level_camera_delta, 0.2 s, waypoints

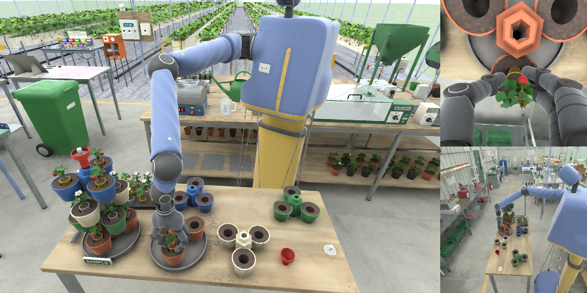R -176 775 530, 0 100 0, 100 0 -7, 25, tips 0 -24 177, 15 23 178, -15 24 179. Base. Camera 895, 0 54 84, 100 -1 0

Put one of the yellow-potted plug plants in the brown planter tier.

R500498500501501500505t500497500i500504500m500504500 B500500500
